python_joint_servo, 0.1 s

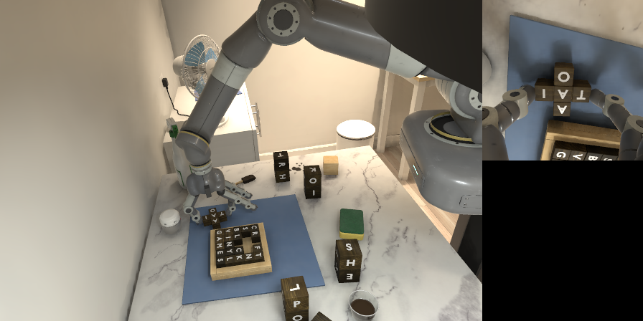R joints 1 61 -5 83 -5 43 137, 674 -46 39, -1 -1 -100, -91 -41 2, 72, tips 0 -49 176, 30 125 157, 0 47 179, -30 125 157. Torso joints 821. Camera 367 671 721, 22 -81 -54, -98 -18 -12
arm.servo_j([0.011, 1.063, -0.085, 1.454, -0.088, 0.746, 2.387])
arm.gripper.move(0.072)
arm.move_thumb(0.000, -0.049, 0.176)
arm.move_index(0.030, 0.125, 0.157)
arm.move_middle(0.000, 0.047, 0.179)
arm.move_ring(-0.030, 0.125, 0.157)
torso.move(0.821)

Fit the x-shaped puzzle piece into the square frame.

arm.gripper.move(0.057)
arm.move_thumb(0.000, -0.047, 0.175)
arm.move_index(0.030, 0.118, 0.163)
arm.move_middle(0.000, 0.041, 0.177)
arm.move_ring(-0.030, 0.118, 0.163)
